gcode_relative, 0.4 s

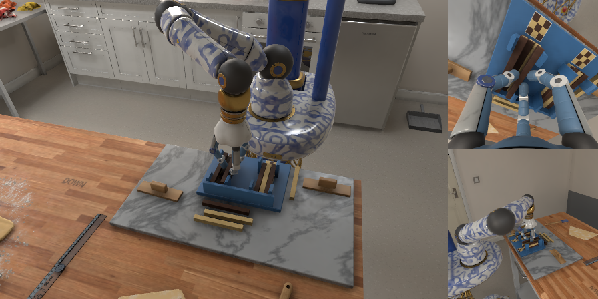R 414 -44 70, 0 -5 -100, 3 100 -5, 16, tips 0 -16 147, 13 8 146, -14 8 146. Base. Camera 1013 133 625, -74 -24 -63, -29 96 -3

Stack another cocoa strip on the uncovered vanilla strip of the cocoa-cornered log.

G91 G1 X0.0 Y0.9 Z1.5 A0.0 B0.0 C0.0 S20.5
M100 (thumb) 0.0 -2.8 0.4
M100 (index) 2.3 2.2 0.1
M100 (middle) -1.9 1.7 0.1
